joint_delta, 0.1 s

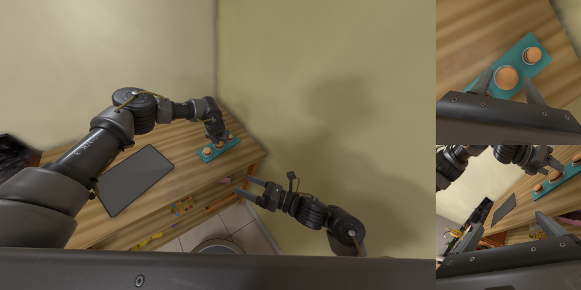R joints -13 18 3 139 -61 -12 -104, 353 -90 156, 48 86 -17, 66 -48 -57, 110. L joints 85 0 -109 68 -56 -17 -37, 648 6 55, 39 -10 -91, -24 -97 0, 64. Torso joints 817. Base. Camera 127 2 648, 64 1 -77, 2 -100 0

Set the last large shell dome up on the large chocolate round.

R500500500500500500500500 L536515525554454502538500 B500500500
